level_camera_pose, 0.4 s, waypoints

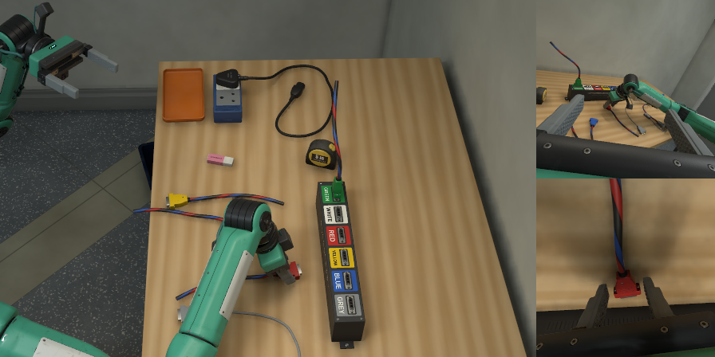R 70 1405 989, 39 92 10, -24 0 97, 47. L -327 1105 1236, 84 7 -54, -52 -16 -84, 110. Camera 1429, 2 75 66, 100 -2 0
R518851497539592510476500597047 L418776559584507446448484416110

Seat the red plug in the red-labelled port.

R518853497
